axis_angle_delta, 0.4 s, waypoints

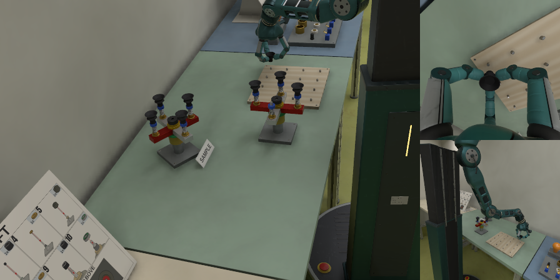R 375 359 57, 0 1 -100, -95 -32 0, 23, tips 0 -21 136, 17 10 136, -16 9 137. Base. Camera -1213 316 877, 79 15 -59, 10 -99 -12

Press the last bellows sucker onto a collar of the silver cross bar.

position: -13.7 -0.4 9.0; rotation: -0.01 0.00 1.00 19.9; gripper: 0.8; thumb: 0.0 0.1 0.0; index: -0.3 -0.2 -0.2; middle: 0.2 -0.1 -0.1
base: 0.0 0.0 0.0
